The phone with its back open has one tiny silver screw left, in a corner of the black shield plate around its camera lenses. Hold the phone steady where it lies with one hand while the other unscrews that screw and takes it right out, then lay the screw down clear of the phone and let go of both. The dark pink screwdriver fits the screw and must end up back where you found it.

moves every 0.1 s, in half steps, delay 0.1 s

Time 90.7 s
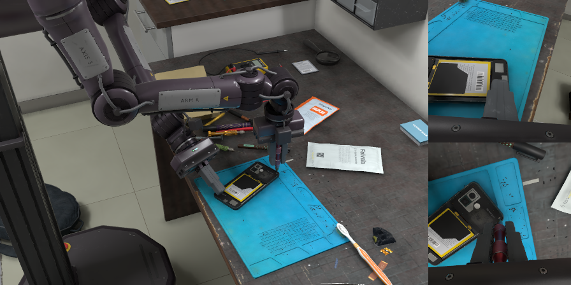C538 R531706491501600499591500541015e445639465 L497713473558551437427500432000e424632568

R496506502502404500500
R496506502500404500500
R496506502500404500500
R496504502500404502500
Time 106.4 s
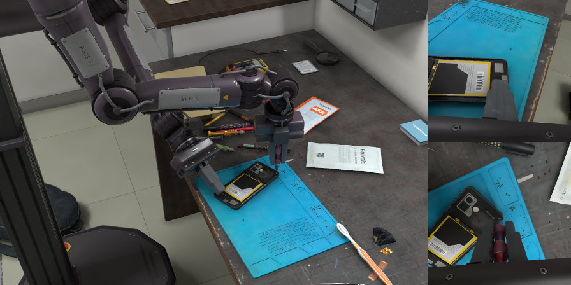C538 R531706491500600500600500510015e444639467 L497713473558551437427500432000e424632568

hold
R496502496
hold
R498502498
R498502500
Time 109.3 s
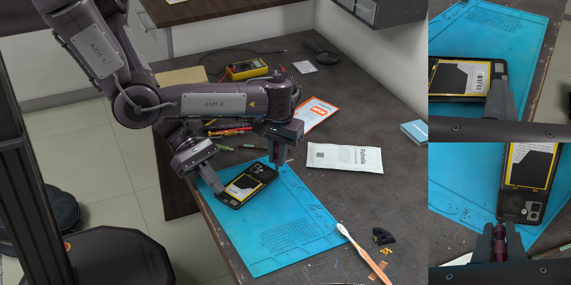C538 R531706490500600501414500552015e457635456 L497713473558551437427500432000e424632568

R496500498498500500500
hold
hold
hold
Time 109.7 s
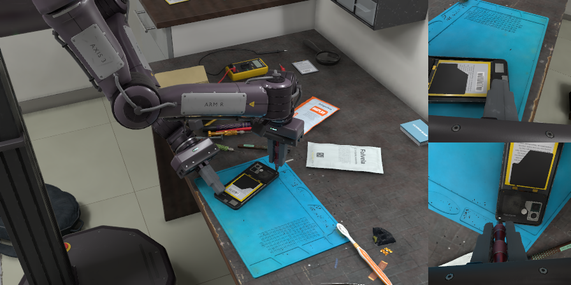C538 R531706490501600500414500552015e456635456 L497713473558551437427500432000e424632568

hold
hold
R496498498
hold
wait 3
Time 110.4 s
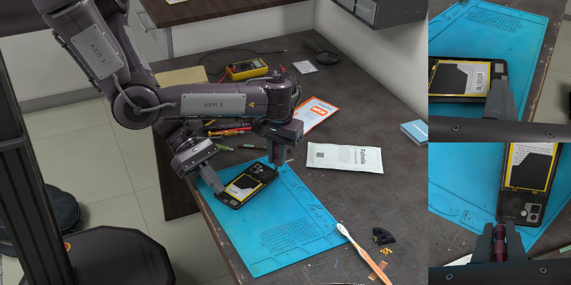C538 R530706490500600500414500552015e456635456 L497713473558551437427500432000e424632568

hold
hold
R500496502
hold
hold
R498498502
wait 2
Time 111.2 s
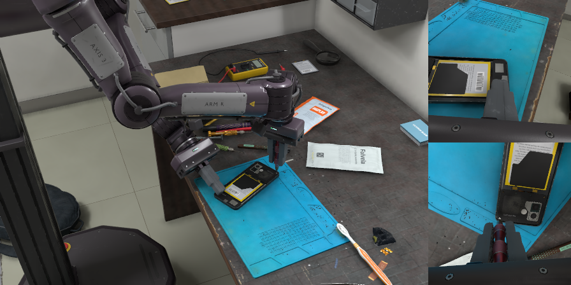C538 R531706490500600500414500552015e457635457 L497713473558551437427500432000e424632568

hold
R498498502
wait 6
R498498498
hold
hold
hold
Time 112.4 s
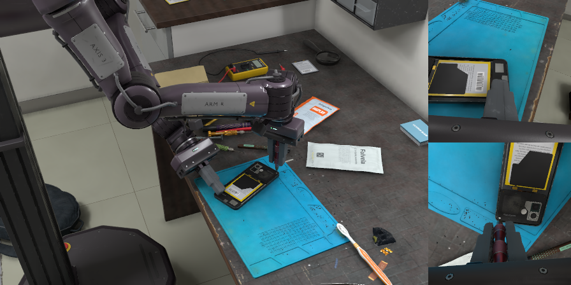C538 R531706490500600500414500552015e457635456 L497713473558551437427500432000e424632568

hold
R498500502
hold
R498500500
hold
hold
R498498500
hold
hold
R498496500
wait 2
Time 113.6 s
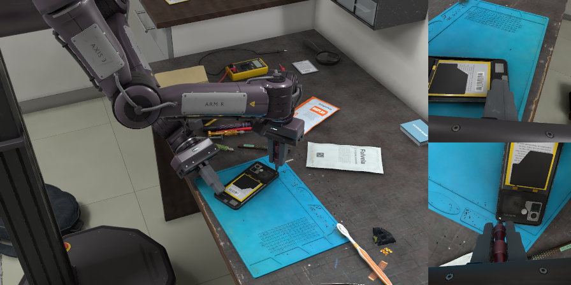C538 R531706490500600500414500552015e457635456 L497713473558551437427500432000e424632568

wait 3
R498500502
R498502500
hold
hold
R498500500500520500500
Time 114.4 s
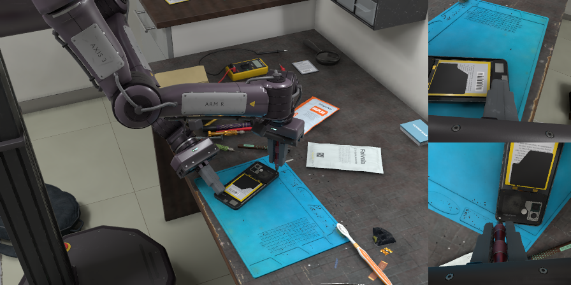C538 R531706490500600500414500552015e457635456 L497713473558551437427500432000e424632568

R498502500500558500500
R498504500500582500500
R498504500500590500500
R496504500500592500500
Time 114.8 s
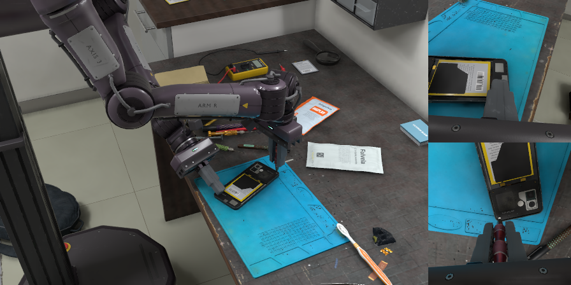C538 R531706490500600500453500588015e452637460 L497713473558551437427500432000e424632568

R498504500500592500500
R498504502500592500500
R498502502500592500500
R498502502500592500500
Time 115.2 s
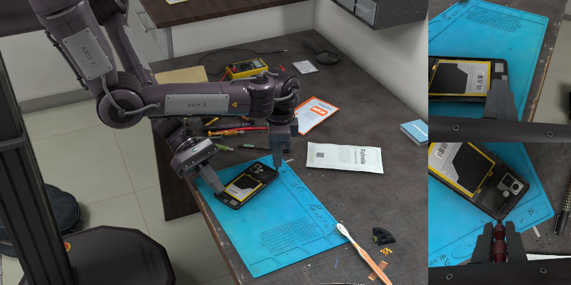C538 R531706491500600499520501598015e447639463 L497713473558551437427500432000e424632568

R498504500502592500500
R498504500502592500500
R498502502500592500500
R498502500500570500500
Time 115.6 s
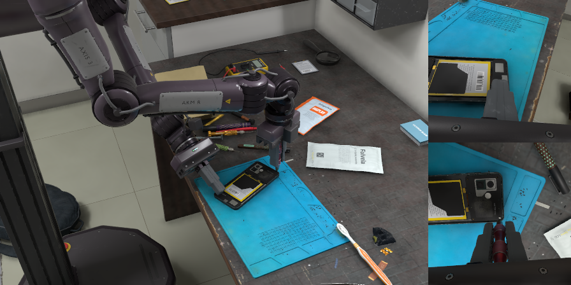C538 R531706491500600500578500562015e445639465 L497713473558551437427500432000e424632568

R498502500500534500500
hold
hold
R498502500500454500500
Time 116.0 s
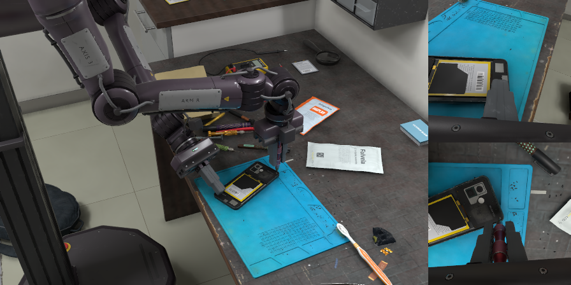C538 R531706491500600500587500550015e444639466 L497713473558551437427500432000e424632568

R498502500500408500500
R498502500500392500500
R498502500500390500500
R498502500500390500500
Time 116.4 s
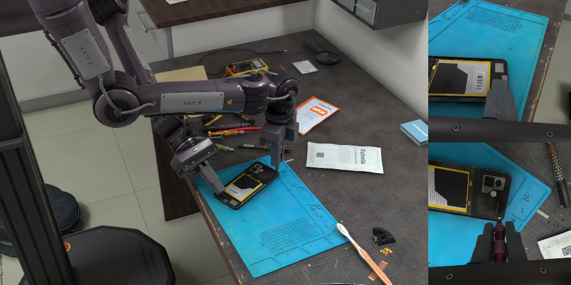C538 R531706491500600500529500596015e446639463 L497713473558551437427500432000e424632568

R498502500500390500500
R498502500500390500500
R498504500500390500500e536488476
R498502500500388500500
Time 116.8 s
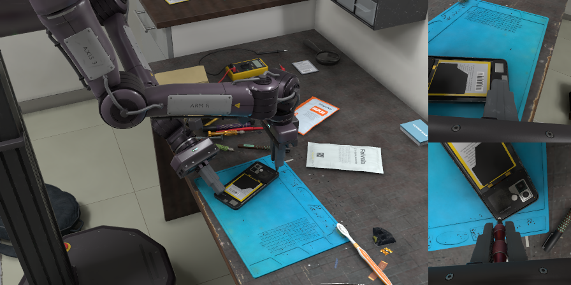C538 R531706490500600500449500586015e452637460 L497713473558551437427500432000e424632568

R498502500500388500500
R498504500500390498500
R498502500500390498500
R500502500500390500500
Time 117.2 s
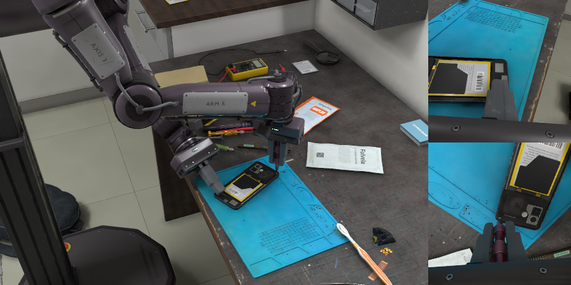C538 R531706490501600500402501520015e460633454 L497713473558551437427500432000e424632568

R498500500498390500500
R498500500500390500500
R498498500500390500500
R498498500500392498500
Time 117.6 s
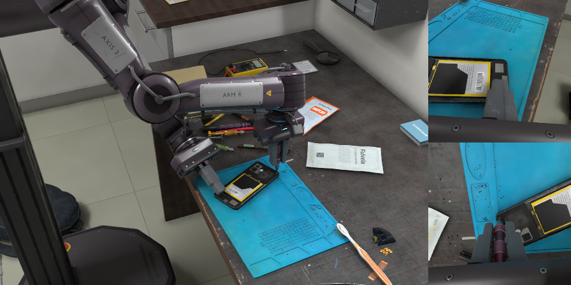C538 R531706490500600500420500440015e468627448 L497713473558551437427500432000e424632568

R498496500500392498500
R500494502500392500500
R500494502500392500500e524478494 L495508507
R500494502500392500500 L495510507
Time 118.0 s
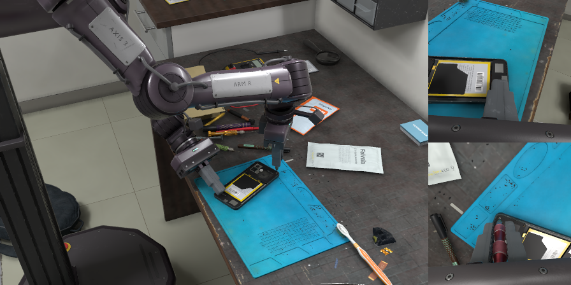C538 R531705490500600500490500401015e473622445 L497713473558551437427500432000e424632568

R498492502500400500500
R498492500500438498500
R498492502500478500500
hold
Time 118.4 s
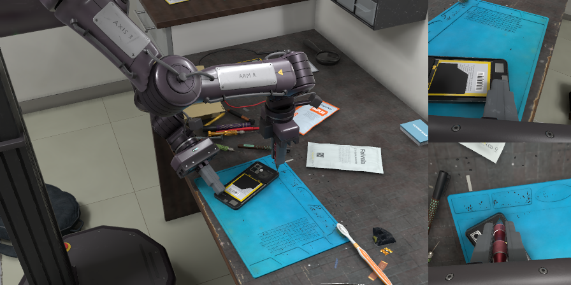C538 R531704491500600500538500407015e476619443 L497713473558551437427500432000e424632568

hold
hold
R496496500500540498500
R498494500500580500500
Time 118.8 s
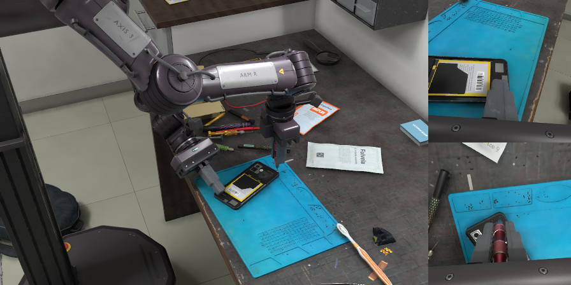C538 R531704491500600500526500403015e475620443 L497713473558551437427500432000e424632568

R496496498502592500500e483520514
R498494500500592500500
R496496498500592500500
R498494500500592500500
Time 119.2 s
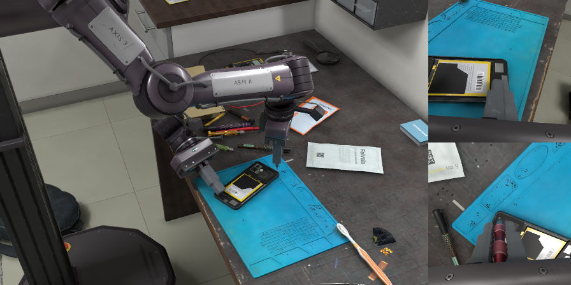C538 R531703490500600500457500410015e471624445 L497713473558551437427500432000e424632568

R498494500500592500500
R496494500500592500500e482520524
R498494500500592500500
R496494500500592500500
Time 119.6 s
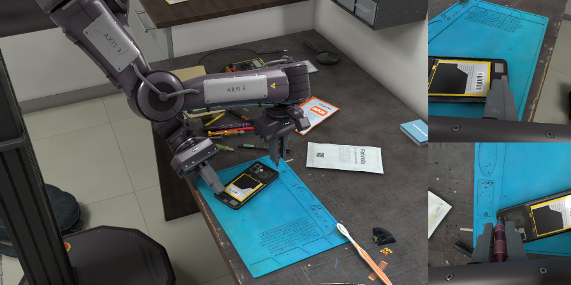C538 R531702490500600500409500459015e467628449 L497713473558551437427500432000e424632568

R498494500500592500500
R498496500500588502500
R501496490500564500500e480514524
R504498478500538500500e479514514
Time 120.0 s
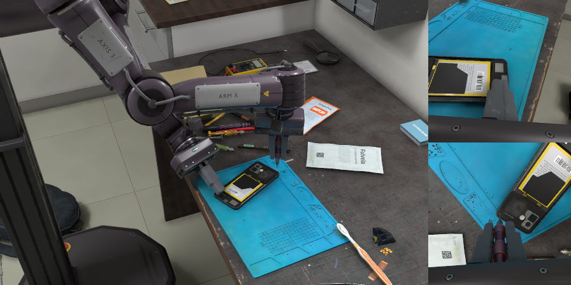C538 R531702489500600500402500520015e462632454 L497713473558551437427500432000e424632568

R507496467500530500500e486508503
R508496461500534500500
R510496461500536500500
R508496461498536500500
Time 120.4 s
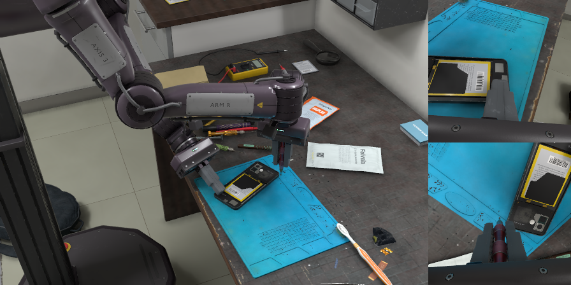C538 R533701481500600501410500544015e459633454 L497713473558551437427500432000e424632568

R506498463498534498500
R507500469500528498500
R506512477500520500500 L494508505
R505524487500512500500
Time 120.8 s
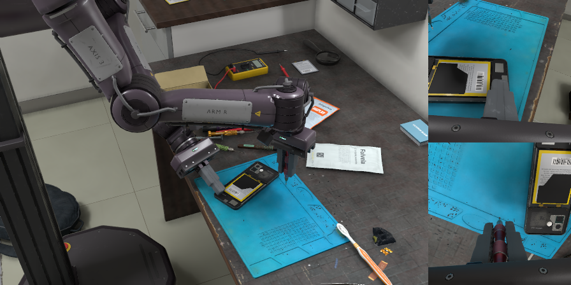C538 R535702474500600500422500563015e458634452 L496713473558551437427500432000e424632568

R502528498
R500524500
R500514502
R502502504
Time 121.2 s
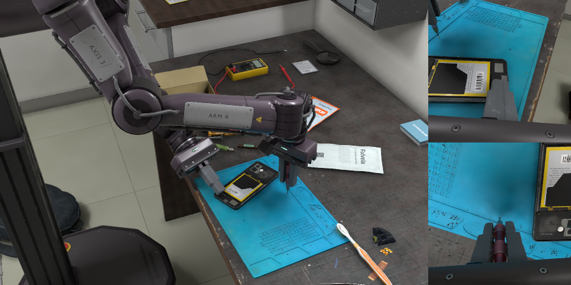C538 R536708474500600500423500564015e459633449 L497713473558551437427500432000e424632569

R504500504
R506500503 L497510506
R506498503
R507496505
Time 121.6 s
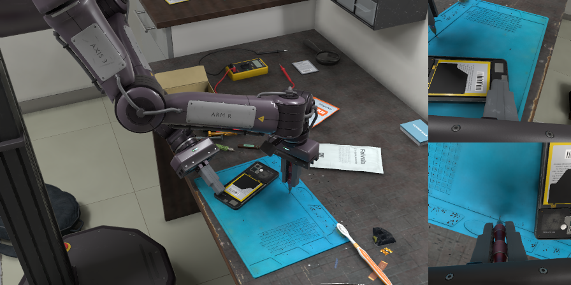C538 R538708474500600500423500564015e460632450 L497713473558551437427500432000e424632568

R507496505
R507498505
R506494503
R504486504
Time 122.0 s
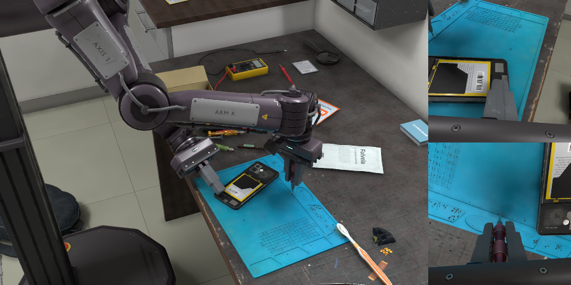C538 R540708475500600500423500564015e462631450 L497713473558551437427500432000e424632568

R500470504
R500460502
R498472502
R498490502
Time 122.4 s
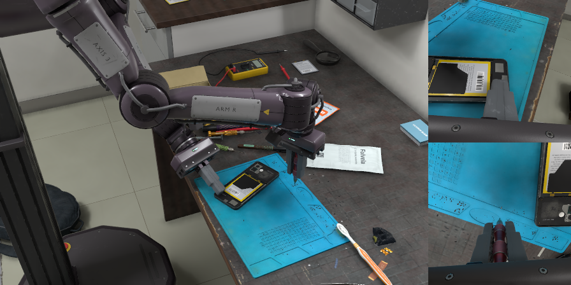C538 R540701476501600500423500564015e462632453 L497713473558551437427500432000e424632568

hold
hold
hold
hold
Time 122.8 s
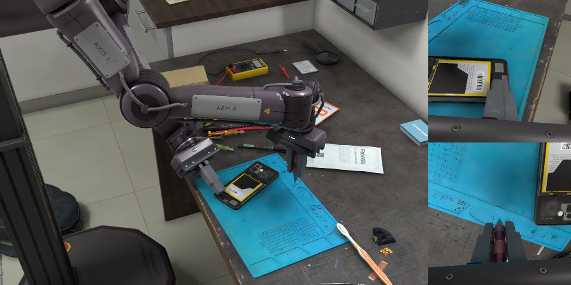C538 R540702475500600500423500564015e462632453 L497713473558551437427500432000e424632568

hold
hold
hold
hold
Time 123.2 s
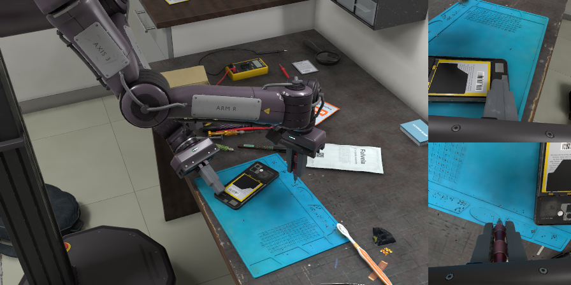C538 R540702476500600500423500564015e462632453 L497713473558551437427500432000e424632568

hold
hold
hold
hold
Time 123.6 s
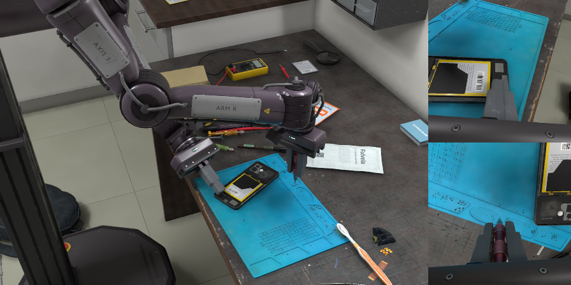C538 R540702475500600500423500564015e462632453 L497713473558551437427500432000e424632568

hold
hold
hold
hold
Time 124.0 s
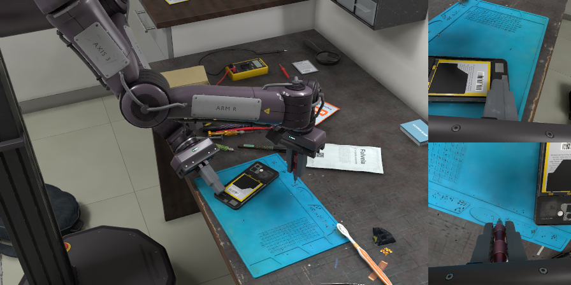C538 R540702475500600500423500564015e462632453 L497713473558551437427500432000e424632569

hold
hold
hold
hold
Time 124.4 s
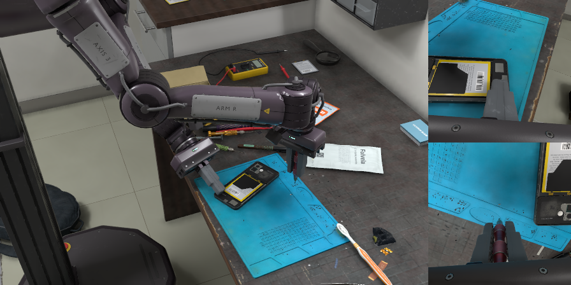C538 R540702475500600500423500564015e462632453 L497713473558551437427500432000e424632569

hold
hold
hold
hold
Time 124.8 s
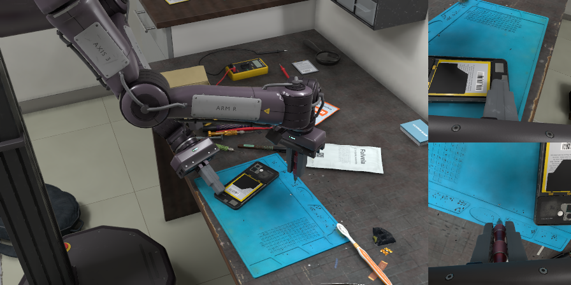C538 R540702475500600500423500564015e462632453 L497713473558551437427500432000e424632569

hold
R493478511507500493500 L496488504499498494500
R488458519517500486500 L499466506495498486500
R475444533521500484500e449526533 L508444519488496479500
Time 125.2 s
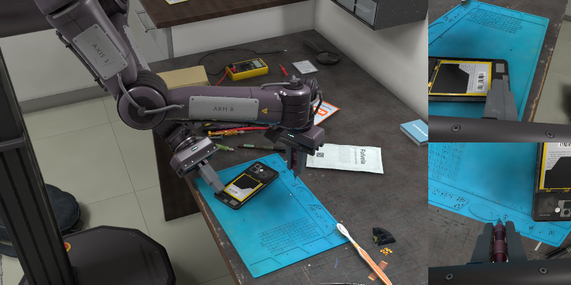C538 R539697477506600506423500564015e458634454 L497710474561547437427502432000e423632571

R468442539519500484500e441528558 L513440535488496475500
R476464526511502491500e453518557 L509460527492498483500
Re472508539
R500500500e480504524
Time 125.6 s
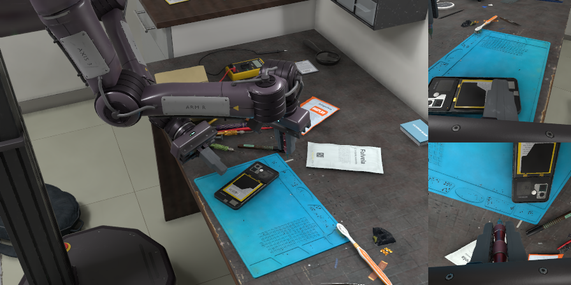C538 R535690483513598515424500565015e447638465 L499702479567536435429507430000e422632576

Re479504516
Re479504514 L498498500
Re481504510
Re485504508
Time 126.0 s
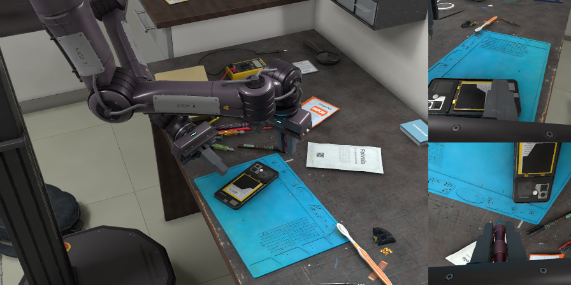C538 R535690482513598516424499565015e443639469 L499702478567536435429507430000e422632576

Re487504507
R498498500
Re490502505
hold
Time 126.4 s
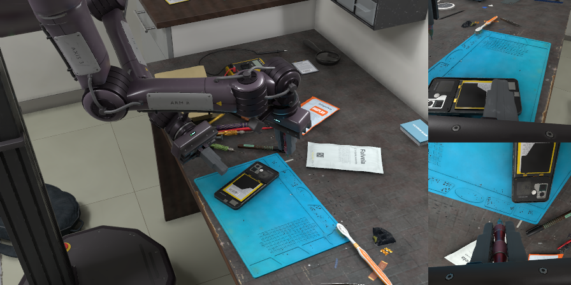C538 R536690482512598516424499565015e440640471 L499702479567536435429507430000e422632577

R487492511 L503490512497500494534
R461478538 L516472545492498485500
R441468558 L525458572490496479500
R442466560e450504501 L528452584488496475500
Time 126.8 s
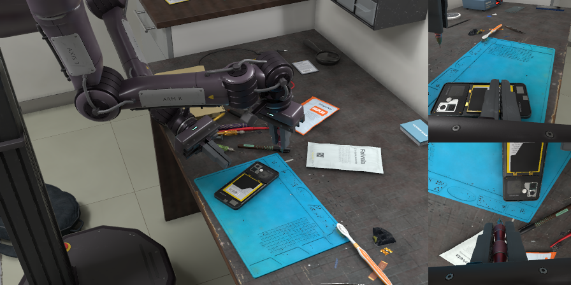C538 R529686489513598515424500565015e432641473 L503697487571527435431510428016e421632582

R451472551e461502496 L530452581485496473500
R459480538e476502496 L532452577488496475500
R472486525 L536460559490496477500
L547474528492498483500
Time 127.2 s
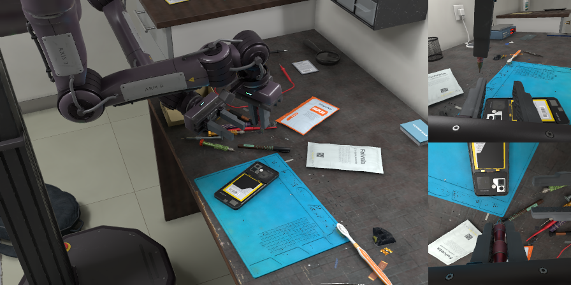C538 R520681499513598515424500564015e425641472 L510687504576507436436516425034e419631589

R496498502 L550488497495498490500
L544498478
L532504473
L522504478500500500500
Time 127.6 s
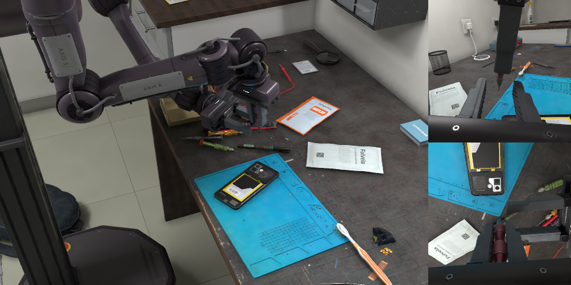C538 R520681499513598515424500565015e425641472 L520686500577502436437517424034e423631579

L515502487
L505500493
hold
hold
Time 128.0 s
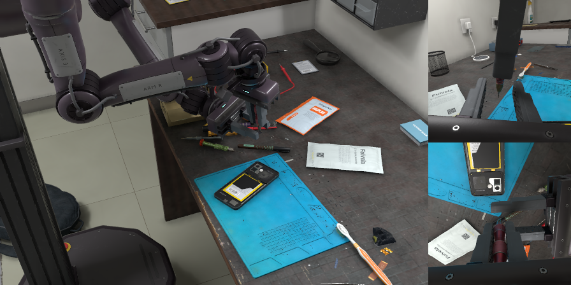C538 R520681499513598515424500565015e425641472 L522687498577502436437517425034e425631574

L496498502500500500466
hold
hold
L498498500
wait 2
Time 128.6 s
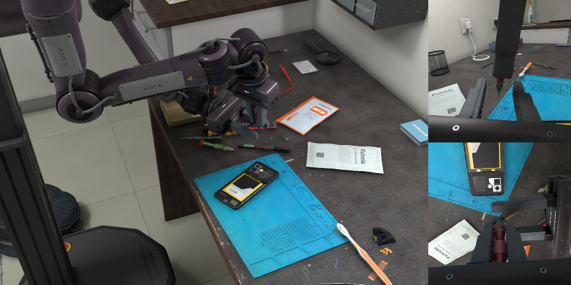C538 R520681499513598515424500565015e425641472 L522687498577502436437517425034e425631575

hold
hold
hold
hold
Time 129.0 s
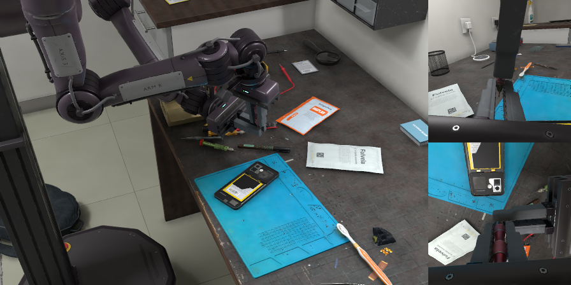C538 R520681499513598515424500565015e425641472 L522687499577502436437517424009e425631575

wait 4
L498498498
hold
hold
R496498502500498498516 L496492498500500498500
R496496502 L496488498
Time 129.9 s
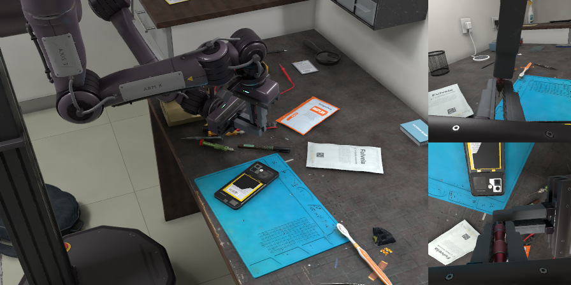C538 R520681499513598515424500564015e425641471 L522687498577502436437517424009e424631575

R496494502 L496488498498502498500
R496492502 L498492496496502500500
L496496496489500507500
L494498497481500516500
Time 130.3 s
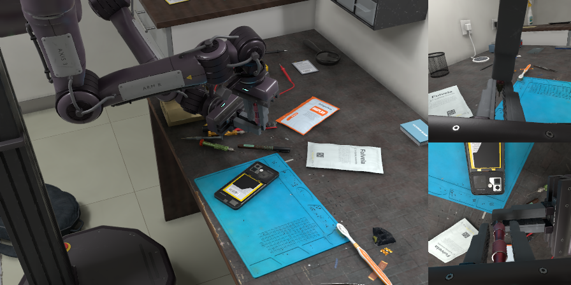C538 R519680499513598515423500564031e425641472 L522686498577501436436515424009e424631575

L494498497476500518500
L496496496474500521500
L496496496474500521500
L494496497476500520500
